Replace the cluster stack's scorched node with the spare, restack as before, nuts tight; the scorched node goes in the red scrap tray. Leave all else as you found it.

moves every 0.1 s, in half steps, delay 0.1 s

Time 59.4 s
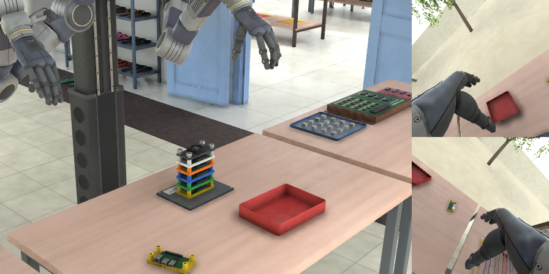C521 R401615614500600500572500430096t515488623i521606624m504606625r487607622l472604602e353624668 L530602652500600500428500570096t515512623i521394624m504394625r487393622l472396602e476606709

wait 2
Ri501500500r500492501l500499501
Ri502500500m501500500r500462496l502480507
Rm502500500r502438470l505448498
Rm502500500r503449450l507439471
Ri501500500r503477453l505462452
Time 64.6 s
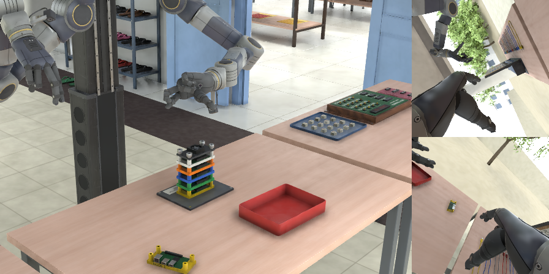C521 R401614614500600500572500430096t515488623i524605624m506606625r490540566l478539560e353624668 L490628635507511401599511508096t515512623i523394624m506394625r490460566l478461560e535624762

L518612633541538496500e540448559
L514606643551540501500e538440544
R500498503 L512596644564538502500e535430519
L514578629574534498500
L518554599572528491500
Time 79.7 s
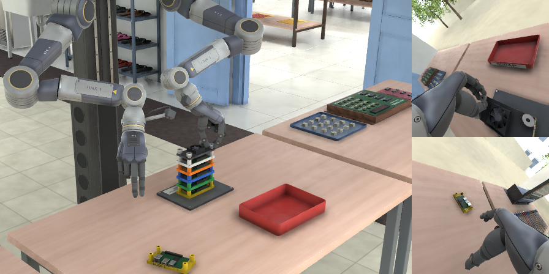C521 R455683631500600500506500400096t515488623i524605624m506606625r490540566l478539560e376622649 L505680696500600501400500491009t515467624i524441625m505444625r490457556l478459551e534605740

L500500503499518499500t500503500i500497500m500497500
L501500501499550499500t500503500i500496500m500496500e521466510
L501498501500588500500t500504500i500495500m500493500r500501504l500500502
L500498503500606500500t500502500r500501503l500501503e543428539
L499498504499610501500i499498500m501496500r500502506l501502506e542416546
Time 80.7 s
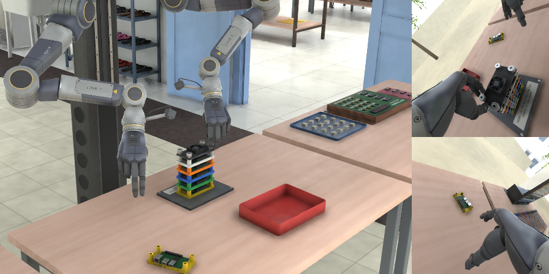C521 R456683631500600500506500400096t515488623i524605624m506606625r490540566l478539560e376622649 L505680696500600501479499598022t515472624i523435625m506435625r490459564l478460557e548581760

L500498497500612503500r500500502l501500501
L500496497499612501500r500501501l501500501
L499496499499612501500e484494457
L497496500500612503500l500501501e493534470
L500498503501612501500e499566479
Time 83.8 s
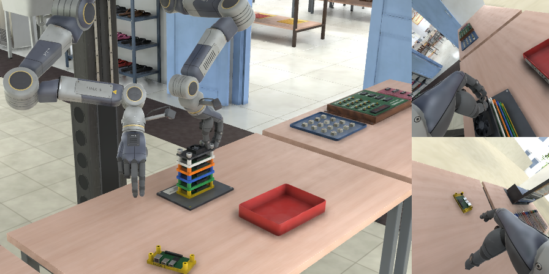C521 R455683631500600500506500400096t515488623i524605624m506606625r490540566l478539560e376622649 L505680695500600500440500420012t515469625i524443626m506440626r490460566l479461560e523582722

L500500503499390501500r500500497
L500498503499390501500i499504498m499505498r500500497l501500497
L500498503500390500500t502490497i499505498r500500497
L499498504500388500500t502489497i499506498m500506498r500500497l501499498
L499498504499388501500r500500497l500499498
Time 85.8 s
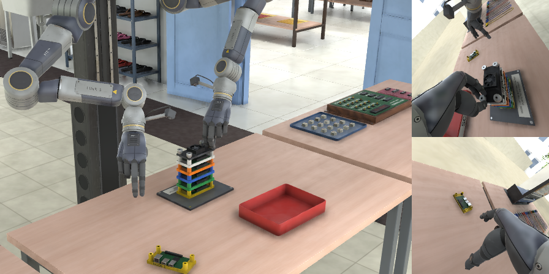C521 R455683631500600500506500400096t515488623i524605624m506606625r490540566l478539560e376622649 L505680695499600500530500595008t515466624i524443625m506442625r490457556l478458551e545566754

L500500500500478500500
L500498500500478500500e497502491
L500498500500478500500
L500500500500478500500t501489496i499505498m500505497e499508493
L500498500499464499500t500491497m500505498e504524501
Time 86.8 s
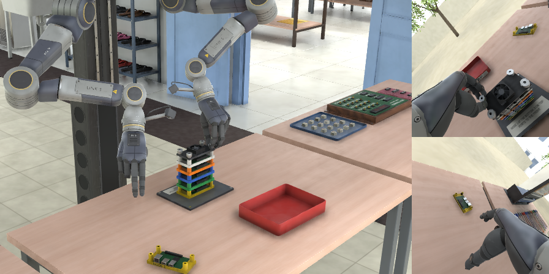C521 R455683631500600500506500400096t515488623i524605624m506606625r490540566l478539560e376622649 L505680695499600499442500582008t515466624i524443625m506443625r490457556l478458551e544582749

L501500501501388499500
L501498501501390499500e460572461
L500500503501410499500e465540464
L501500504499452499500
hold
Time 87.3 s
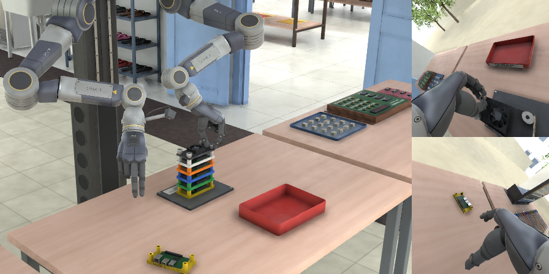C521 R455683631500600500506500400096t515488623i524605624m506606625r490540566l478539560e376623649 L505680695500600500400500492008t514466624i524443625m506443625r490457556l478458551e535600737

hold
L501500504500504500500t501489497
L500500503500506500500t500495499i499502500m500502499
L500500503500510500500t500501500i500499500m500499500
L501500504500522500500t500502500i500498500m500498500
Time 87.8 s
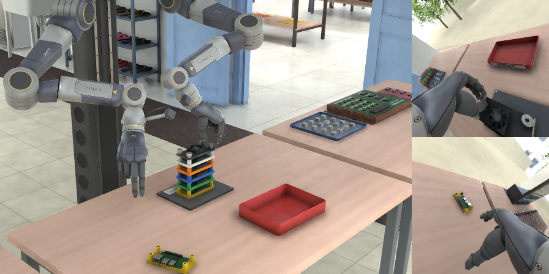C521 R455683631500600500506500400096t515488623i524605624m506606625r490540566l478539560e376622649 L505680695500600500400500492010t514467625i524442625m506442625r490457556l478458551e534600737

L501500501500558500500t500503500i500497500m500497500e520462512
L501500501499594499500t500503500i500496500m500496500
L500498503499610499500t500504500i500496500m500494500r500501504l500502502e538428539
L499498504500612500500t500503499i500496500l501503503e540438559
L499498504501612501500t500501499r500503504l501502505e547466594
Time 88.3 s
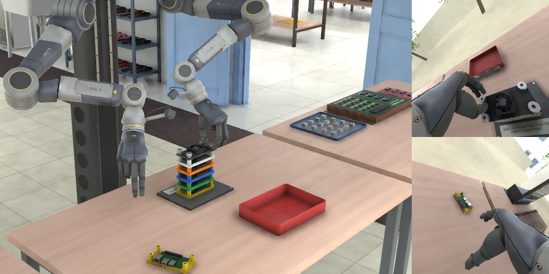C521 R455683631500600500506500400096t515488623i524605624m506606625r490540566l478539560e376622649 L506680695500600500421500561020t515472625i524437625m506436625r490458558l478460552e540589742

L500498503500612500500r500501505l500500504e541464597
L501498501497614500500t500499500r500501505l500500503
L499498501499614501500r500500504
L499498499499612501500l500500502
L499498499499612501500
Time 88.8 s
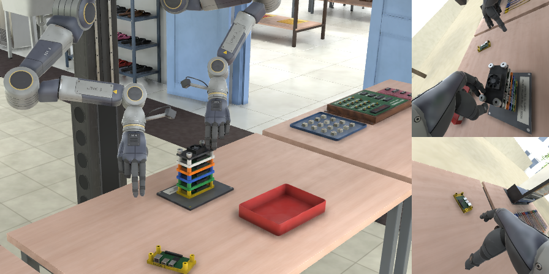C521 R456683632500600500506500400096t515488623i524605624m506606625r490540566l478539560e376622649 L505680695501600500514500599022t515472624i524435625m506434625r490460565l479461557e548575760

L499498501500614500500l500500502
L499496501500614500500e488500464
L497496500499612501500e497540477
L500500503501612501500e502574484
L498502507503612500500m501498501e491574465
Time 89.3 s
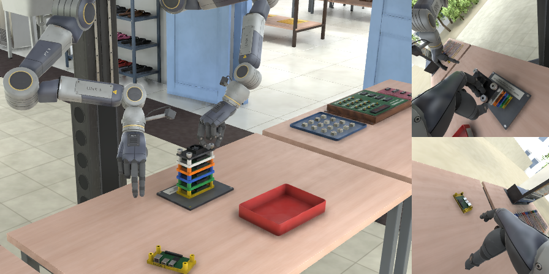C521 R456684631500600500506500400096t515488623i524605624m506606625r490540566l478539560e376622649 L506680695500600498594501535020t515472624i524435625m505437624r490460566l478461560e545571753

Re500500500 L499502504501610499500e474562442
L496498501501612499500
L494498500501612499500
L494498500500612500500e444516423
L496500501500612500500e446518433
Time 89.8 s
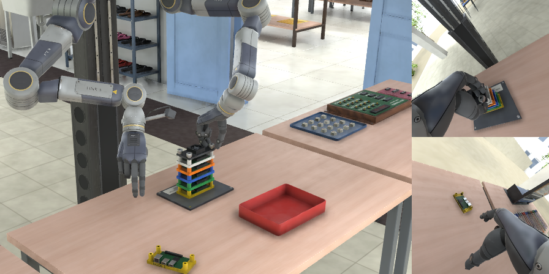C521 R456683631500600500506500400096t515488623i524605624m506606625r490540566l478539560e376623649 L506680695500600499583499444022t515472624i524435625m506434625r490460566l478461560e538584737

L496500504501612499500m500499500
L497502506500614497500
L499502504500614500500e458492460
L497500503500612500500e472494474
Re501498499 L499498501499608499500e483488486
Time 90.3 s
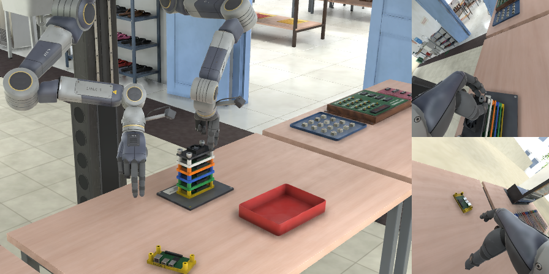C521 R455683631500600500506500400096t515488623i524605624m506606625r490540566l478539560e376623649 L506680695500600500480500402022t515472624i524435625m506435625r490460566l478461560e525584723

L500498503499600499500e494490494
L500498503500562500500
hold
hold
hold
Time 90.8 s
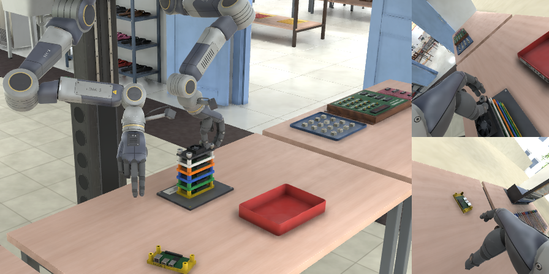C521 R455683631500600500506500400096t515488623i524605624m506606625r490540566l478539560e376623648 L506680695500600500429500430022t515472624i524435625m506435625r490460566l478461560e523581722

L497500503500500500500
hold
Lt500496500i500504500m500505500
L501500504499498499500
L501500504499496499500t500496500i500505500m500505500
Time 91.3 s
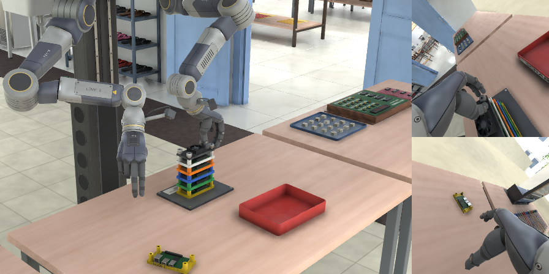C521 R455683631500600500506500400096t515488623i524605624m506606625r490540566l478539560e376623648 L505680695500600500429500430018t515470624i524437625m506437625r490460566l478461560e523581721

L500498503500496500500t500497500i500505500m500505500
L500498503500492500500t500501500i500505500m500505500
L500500503500488500500t500502500i500505500m500505500
L500500503500464500500t501496499i499501499m500501499
L499500501499424501500t501491498i499503498m500503498r500500498l501500498
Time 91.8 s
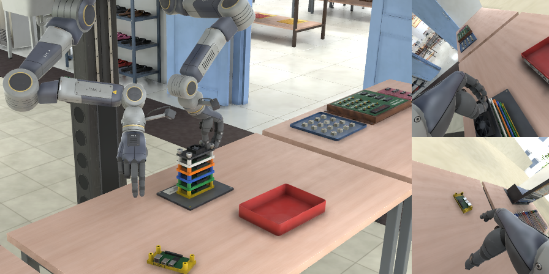C521 R455683631500600500506500400096t515488623i524605624m506606625r490540566l478539560e376623648 L505680695500600500433500426012t515469624i524443626m506443626r490460566l478461560e523582722

L499500501499396501500t501486497i498505498m500505497r500500497
L500498503500388500500t501489497l501499497
L501498504500388500500t501489497i498507498m499506497r500500497
L501500504499390501500r500500497l501500498
L500500503499390501500r500500497l500500498
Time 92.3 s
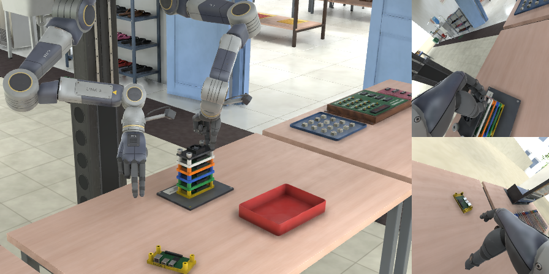C521 R455684631500600500506500400096t515488623i524605624m506606625r490540566l478539560e376623648 L505680695501600500528500404009t514466624i524442625m506442625r490460562l479460556e529589728

L500498503499388501500r500500497l500500498
L500498503500388500500
L500500503500388500500r500499497l500499498
L500500503499388501500
L500498503499388501500
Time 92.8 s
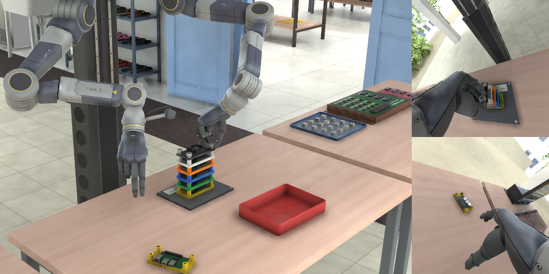C521 R455683631500600500506500400096t515488623i524605624m506606625r490540566l478539560e376623648 L505680695500600500598500478009t514466624i523442625m506443625r491459558l479459553e543593748

L500498503500390500500r499499499l500499498
L500500503500388500500e520456570
L500500503499396499500
L499500501499408499500r500498499
L497500503500418500500
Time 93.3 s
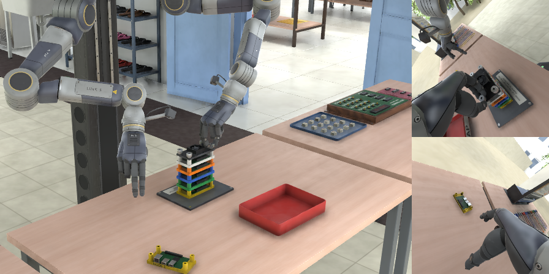C521 R455683631500600500506500400096t515488623i524605624m506606625r490540566l478539560e376623648 L505680695500600500570500572009t514466624i523442625m506442625r490458556l478458551e550584768

L497498500499438501500e464408412
L500498500497458500500e472454443
L501498501499470499500e488486476
L501500501500474497500e495496486
L500500503500474497500e497504491
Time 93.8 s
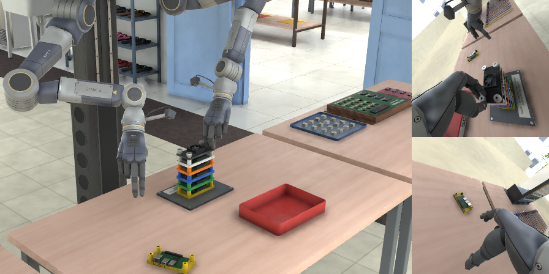C521 R455683631500600500506500400096t515488623i524605624m506606625r490540566l478539560e376623648 L505680695499600499528501596009t514467624i523443625m506443625r490457556l478458551e544566754

L500500503501474499500
L501500501500474500500
L501498501500472500500e499508493
L500498500500452500500e507530502
L500500500499420499500e511564500
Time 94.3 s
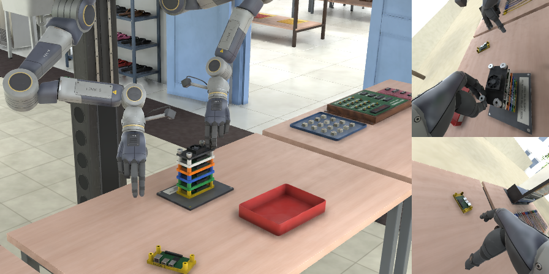C521 R455683631500600500506500400096t515488623i524605624m506606625r490540566l478539560e376623648 L505680695500600500506500600009t514466624i523443625m506443625r490457556l478458551e544566751

L501500501500396500500t501488496i499505498m500504498
L501500501500388500500e486578457
L501500501500388500500e471576444
L501500501500388497500
L500498503500390497500e462580456
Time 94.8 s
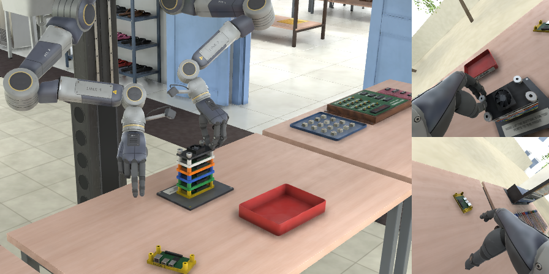C521 R455684631500600500506500400096t515488623i524605624m506606625r490540566l478539560e376623648 L505680695499600499417500556009t514467624i523443625m506443625r490457556l478458551e542586745

L501498504500392500500e461568463
L501500504500418500500
L501500504501462499500
hold
hold
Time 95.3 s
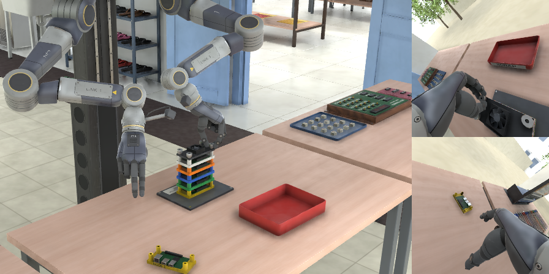C521 R455684631500600500506500400096t515488623i524605624m506606625r490540566l478539560e376623648 L505680695500600500400500491009t514466624i523443625m506443625r490457556l478458551e534601737

Lt501491498i499504499m500503499
L501500504500504500500t500497499i500502499m500501499
L500500503500512500500t500501500i500499500m500499500
L500500503500524500500t500502500i500498500m500498500
L500500503500558500500t500503500i500497500m500497500e521460513
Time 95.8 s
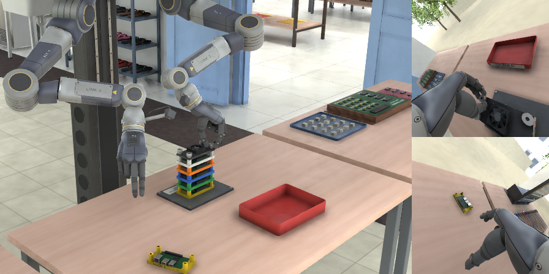C521 R455683631500600500506500400096t515488623i524605624m506606625r490540566l478539560e376623648 L505680695500600500400500496011t514468624i524441625m506442625r490457556l478458551e534601737

L501498501499594499500t500504500i500496500m500496500
L501498501499610499500m500496500e540426542
L500500506501612501500m500498500e542432560
L500500506501612501500t501500500i500498500m500498500r500501502l500501501e550460597
L499498504499612501500i500498500r500502506l501502505e546480617
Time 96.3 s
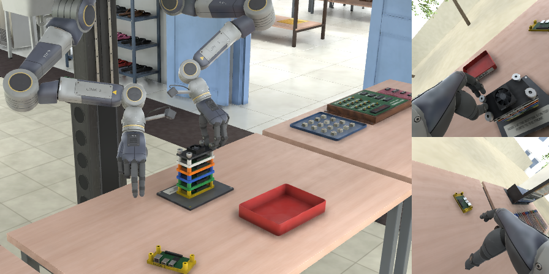C521 R455683631500600500506500400096t515488623i524605624m506606625r490540566l478539560e376624648 L505680695500600501435500576020t514472624i524437625m506437625r490457556l478458551e543586746

L499498501499610501500m501498500r500502504l500501504e529464587
L500496500497608500500r500503504l500501503
L500496500497610500500r500502504l501502503
L499498499500612500500
L500498497500612500500l501501502e473450440
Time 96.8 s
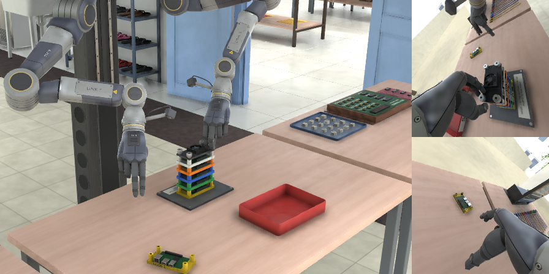C521 R456683632500600500506500400096t515488623i524605624m506606625r490540566l478539560e376624648 L505680696501600500523500597022t515472624i524435625m507435625r490461562l478461556e548573761

L499496499499612501500r500500502l500500501e481490452
L499496501501612501500e493534467
L497498503501612501500r500499501l500499501e500564477
L498502507503612500500m500498501r500499501e498584475
Re503500500 L501502504501612499500m500497502l500499501e482574453
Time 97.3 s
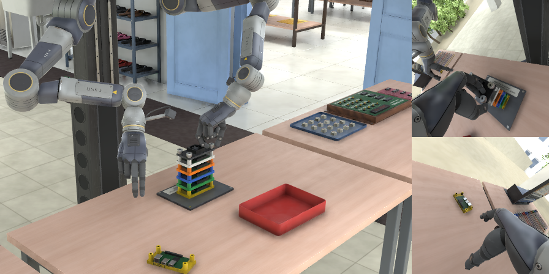C521 R456683631500600500506500400096t515488623i524605624m506606625r490540566l478539560e376623648 L505680695500600499599500516021t515472624i524435625m506436624r490460566l479461559e544573751

L500500503501612499500
L494498500500610500500e453532423
L493498498500598500500m500501499
L496500501501580499500
L499500504501548499500
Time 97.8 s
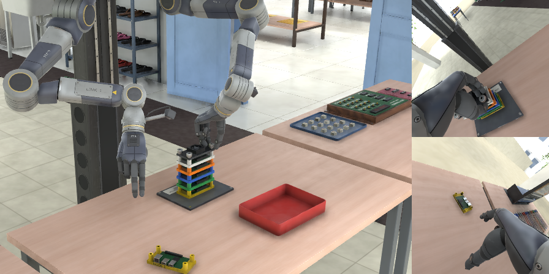C521 R455684631500600500506500400096t515488623i524605624m506606625r490540566l478539560e376624648 L505680695500600499573500432022t515472624i524435625m506435625r490460566l478461559e536585735

L499500504500518500500m500498501
hold
hold
L500502503500498500500t500497500i500503500m501501501
L499502501500496500500t500496500i500505500m501503501
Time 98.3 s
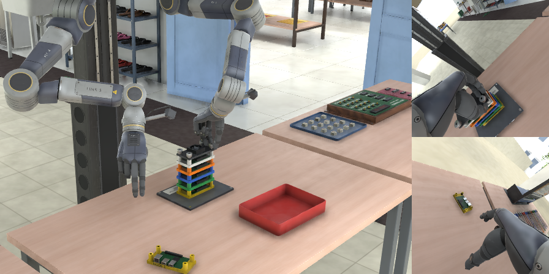C521 R456683631500600500506500400096t515488623i524605624m506606625r490540566l478539560e376624648 L506680695500600500557500418021t515472624i524435625m506436625r490460566l478461559e532585731

L499502501499494499500t500496500i500505500m500504500
L500502503497494500500t500496500i500505500m500506500
L500502503497490500500t500501500i500505500m500506499
L499500501500478500500i500505500m500501500
L499500501500444500500t500497499i500501499m500502499
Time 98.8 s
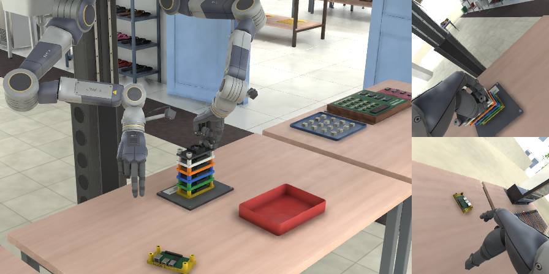C521 R455683631500600500506500400096t515488623i524605624m506606625r490540566l478539560e376624648 L505680695500600500562500422012t515469624i524443626m507441626r490460566l478461559e533585732

L500500503497408500500t501492498i499503498m500504498r500500499l500500499
L500500503497390500500t501488497i498505498m499506497r500500497l501500497
L500498503499388501500t501491498i499504499m499505498
L500498503499388501500r500500497l501499497
L500498500499388501500r500500497
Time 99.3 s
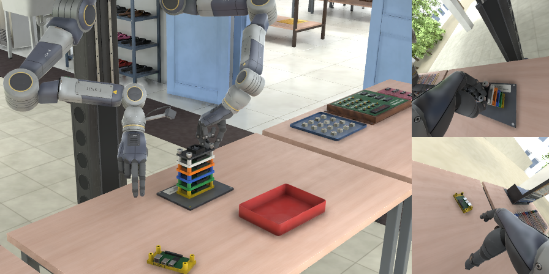C521 R456683631500600500506500400096t515488623i524605624m506606625r490540566l478539560e376623648 L505680695500600500600500500009t514466624i524443625m506441625r490460563l479461557e544584749

L500498500500388500500t502491498i499505498r500500497l500500498
L500500500500388500500t502493498r500500497l500500498
L497500500499390501500t502491497m500505498r500500497l500500498
L497498500497394500500t502489496i498506498m500506497l500499498
L500498500497414500500r500499498l500499498e472456443
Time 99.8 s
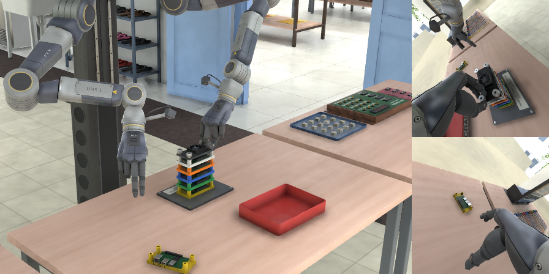C521 R455683631500600500506500400096t515488623i524605624m506606625r490540566l478539560e376623648 L505680695500600500558500582009t514466624i524444625m506441625r490460559l479460553e548572760

L501498499499438499500e486490469
L501498501500448497500m500506498r499499499l500499499e496510484
L501498501499450499500t501490497i499505498m500505498r499499499e502522493
L503498500500440500500t501492498i499504498m500504498e511548509
L503500500500418500500t501493498m500504498r500499499e513578507
